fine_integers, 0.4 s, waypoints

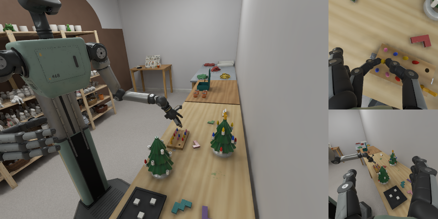R 534 -280 492, 22 97 -11, 97 -23 -3, 126, tips 0 -75 145, 23 74 147, 0 74 147, -23 74 147. L 514 488 83, 45 27 -85, 52 -85 0, 8, tips 0 13 144, 23 -92 137, 0 -12 146, -23 -91 139. Base. Camera 1010 -387 688, -53 73 -42, 83 55 -9
53357,-28022,49244,-14780,-11406,-12873,12610,0,-7532,14508,2303,7363,14674,0,7362,14674,-2303,7362,14674,51393,48768,8305,-27789,-7894,-7947,754,0,1323,14448,2303,-9249,13721,0,-1200,14599,-2303,-9071,13886,0,0,0

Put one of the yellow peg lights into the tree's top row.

53367,-28112,49201,-14779,-11412,-12882,12610,0,-7528,14510,2303,7360,14675,0,7360,14675,-2303,7360,14675,51387,40321,12683,-27864,-7820,-8021,0,0,622,14133,2303,-8192,14314,0,-23,14095,-2303,-8935,13954,-32,19,-1
